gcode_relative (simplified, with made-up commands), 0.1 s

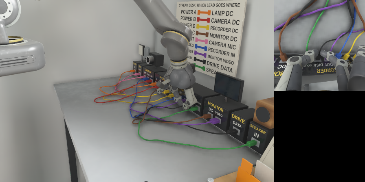R 589 -296 905, 31 7 -95, 20 97 14, 4, tips 0 -15 175, 30 121 160, 0 12 177, -30 119 162. Base. Camera -112 -824 1267, 62 71 -34, 75 -66 0

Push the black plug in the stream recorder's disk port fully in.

G91 G1 X2.5 Y-0.1 Z0.1 A0.0 B0.0 C0.0 S0.0
M100 (index) 0.0 -2.5 1.6
M100 (middle) 0.0 1.1 0.2
M100 (ring) 0.0 -2.7 2.4
